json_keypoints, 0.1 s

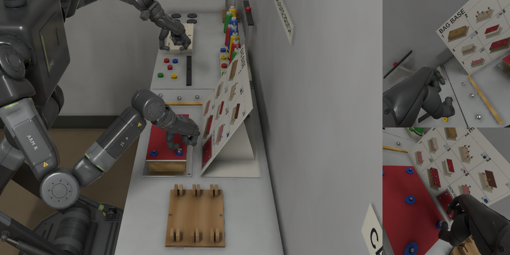R 453 -132 78, 0 0 -100, 87 50 0, 11, tips 18 28 106, 18 66 108, 7 44 67, -10 41 59, -22 40 53. L 407 289 193, 0 0 -100, -100 0 0, 21, tips 17 -22 106, 17 -72 107, 6 -44 74, -10 -40 66, -21 -39 60. Base. Camera 525 -1117 862, -4 81 -58, 100 3 -2
{"right": {"points": [453.9, -131.7, 198.1, 439.9, -139.4, 78.2, 467.1, -123.7, 78.1], "thumb": [17.7, 28.2, 106.2], "index": [17.6, 65.5, 108.2], "middle": [6.5, 43.6, 66.8], "ring": [-9.9, 41.0, 59.2], "little": [-21.8, 40.3, 53.0]}, "left": {"points": [406.3, 288.6, 313.0, 386.3, 288.6, 193.0, 426.8, 288.5, 193.0], "thumb": [16.6, -22.1, 106.3], "index": [16.7, -71.6, 107.4], "middle": [5.9, -43.7, 74.1], "ring": [-9.7, -40.3, 65.9], "little": [-21.0, -39.3, 59.6]}, "base": [0.0, 0.0, 0.000]}

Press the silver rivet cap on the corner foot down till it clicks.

{"right": {"points": [472.2, -121.8, 194.4, 458.1, -129.5, 74.5, 485.4, -113.8, 74.4], "thumb": [17.4, 28.2, 106.4], "index": [17.3, 66.4, 108.4], "middle": [6.5, 43.6, 72.8], "ring": [-9.9, 40.0, 64.2], "little": [-21.8, 39.3, 55.0]}, "left": {"points": [406.8, 288.9, 312.7, 386.6, 288.8, 192.7, 427.1, 288.8, 192.8], "index": [16.8, -71.0, 107.3], "middle": [5.7, -43.8, 73.9], "ring": [-9.8, -40.4, 65.3], "little": [-21.5, -39.2, 58.9]}, "base": [0.0, -0.2, 0.000]}
